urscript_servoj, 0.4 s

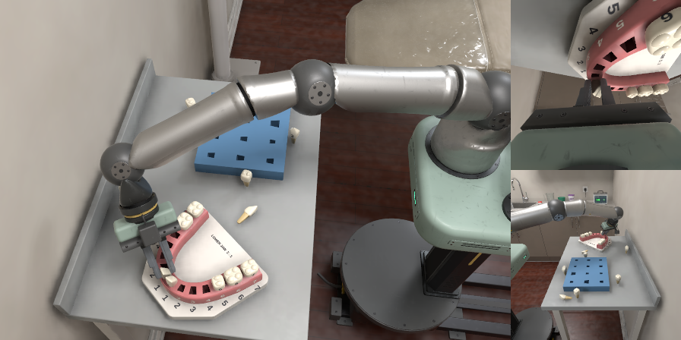R joints -11 73 33 38 4 79 -99, 648 367 66, -32 50 -81, -85 -52 1, 17. Torso joints 540. Base. Camera 428 694 904, 7 -57 -82, -99 -13 0
servoj([-0.1890, 1.2784, 0.5778, 0.6547, 0.0709, 1.3742, -1.7311])
rq_move(215)
set_torso([0.540])
set_base([0.000, 0.000, 0.0000])

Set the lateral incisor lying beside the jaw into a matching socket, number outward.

rq_move(181)
